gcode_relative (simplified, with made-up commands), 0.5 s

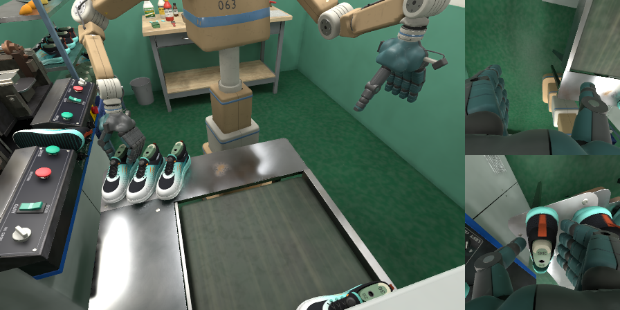R 209 -602 91, 27 -17 -95, 50 86 -1, 69, tips 0 -49 180, 43 46 183, 14 46 183, -14 46 183, -43 46 183. L 655 241 348, 0 0 -100, 0 -100 0, 156, tips 0 97 180, 43 -93 183, 14 -93 183, -14 -93 183, -43 -93 183. Camera 1059 -492 747, -66 31 -69, 44 90 -3

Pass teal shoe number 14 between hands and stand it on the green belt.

T1 G91 G1 X-1.1 Y-0.4 Z2.8 A0.0 B0.0 C0.0 S55.9
T1 M100 (thumb) 0.0 10.5 0.0
T1 M100 (index) 0.0 -9.1 0.1
T1 M100 (middle) 0.0 -9.1 0.1
T1 M100 (ring) 0.0 -9.1 0.1
T1 M100 (little) 0.0 -9.1 0.1
T2 G91 G1 X-0.1 Y0.1 Z0.0
